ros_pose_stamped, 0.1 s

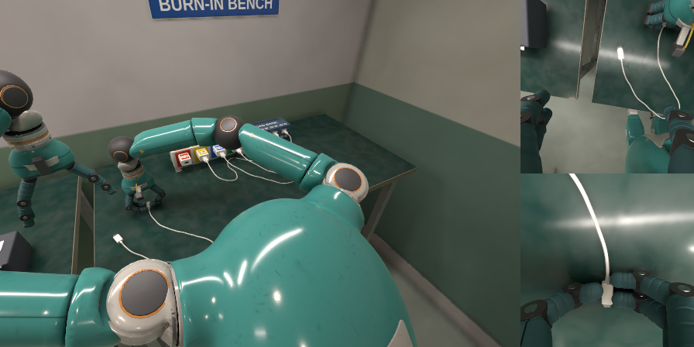R 537 155 -1, 1 -4 -100, 13 99 -4, 7, tips 0 -13 130, 12 11 130, -12 12 130. L 391 301 224, -1 0 -100, 0 -100 0, 126, tips 0 75 145, 12 -74 147, -12 -74 147. Base. Camera -142 193 600, 63 -47 -62, -58 -81 2
right_pose: {position: {x: 0.5365, y: 0.1548, z: -0.0007}, orientation: {x: 0.066, y: 0.998, z: -0.019, w: 0.005}}
right_gripper: {position: 0.0072}
right_thumb: {thumb_x: 0.0000, thumb_y: -0.0129, thumb_z: 0.1298}
right_index: {index_x: 0.0115, index_y: 0.0111, index_z: 0.1301}
right_middle: {middle_x: -0.0115, middle_y: 0.0116, middle_z: 0.1305}
left_pose: {position: {x: 0.3909, y: 0.3009, z: 0.2242}, orientation: {x: 1.000, y: 0.001, z: -0.003, w: 0.000}}
left_gripper: {position: 0.1261}
left_thumb: {thumb_x: 0.0000, thumb_y: 0.0751, thumb_z: 0.1454}
left_index: {index_x: 0.0115, index_y: -0.0740, index_z: 0.1466}
left_middle: {middle_x: -0.0115, middle_y: -0.0740, middle_z: 0.1466}
base: {forward: 0.0000, left: 0.0000, turn_left: 0.000}

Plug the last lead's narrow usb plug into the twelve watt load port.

right_pose: {position: {x: 0.5365, y: 0.1534, z: -0.0035}, orientation: {x: 0.066, y: 0.998, z: -0.022, w: 0.004}}
right_gripper: {position: 0.0078}
right_thumb: {thumb_x: 0.0000, thumb_y: -0.0146, thumb_z: 0.1289}
right_index: {index_x: 0.0115, index_y: 0.0097, index_z: 0.1301}
right_middle: {middle_x: -0.0115, middle_y: 0.0118, middle_z: 0.1305}
left_pose: {position: {x: 0.3912, y: 0.3008, z: 0.2241}, orientation: {x: 1.000, y: 0.001, z: -0.003, w: 0.000}}
